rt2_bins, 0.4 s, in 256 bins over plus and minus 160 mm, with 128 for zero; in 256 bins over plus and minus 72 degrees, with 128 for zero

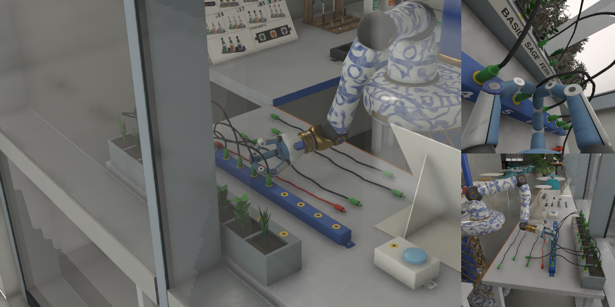R 632 -33 73, 96 -25 -13, -16 -86 49, 2, tips 0 -13 133, 1 3 133, -10 5 132. Base. Camera 1644 1354 1013, -50 -73 -47, -81 59 -5

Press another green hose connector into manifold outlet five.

0 125 127 129 128 128 128 254 128 133 124 123 125 121 133 125 122 128 128 128
